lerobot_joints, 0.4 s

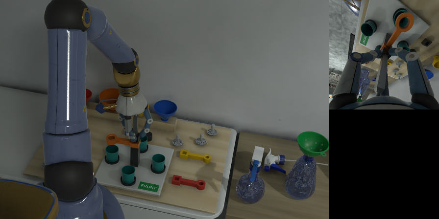R joints -22 27 -27 118 6 40 -7, 445 -42 147, -6 -14 -99, 100 -2 -6, 21, tips 0 -16 146, 18 10 147, -17 10 147. Torso joints 589. Base. Camera -650 -339 1140, 77 15 -62, 23 -97 5
{"j1.pos": -22.1, "j2.pos": 27.4, "j3.pos": -27.3, "j4.pos": 117.9, "j5.pos": 5.8, "j6.pos": 40.4, "j7.pos": -6.7, "grip.pos": 15, "thumb_x.pos": 0.0, "thumb_y.pos": -15.9, "thumb_z.pos": 145.7, "index_x.pos": 18.1, "index_y.pos": 10.4, "index_z.pos": 146.9, "middle_x.pos": -16.8, "middle_y.pos": 9.6, "middle_z.pos": 147.1, "t1.pos": 588.6, "forward.pos": 0.0, "left.pos": 0.0, "turn_left.pos": 0.0}

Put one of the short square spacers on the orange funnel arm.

{"j1.pos": -22.2, "j2.pos": 27.1, "j3.pos": -27.4, "j4.pos": 117.8, "j5.pos": 5.7, "j6.pos": 40.7, "j7.pos": -6.6, "grip.pos": 18, "thumb_x.pos": 0.0, "thumb_y.pos": -18.6, "thumb_z.pos": 145.0, "index_x.pos": 19.5, "index_y.pos": 11.6, "index_z.pos": 147.1, "middle_x.pos": -18.8, "middle_y.pos": 11.2, "middle_z.pos": 146.7, "t1.pos": 588.6, "forward.pos": 0.0, "left.pos": 0.0, "turn_left.pos": 0.0}
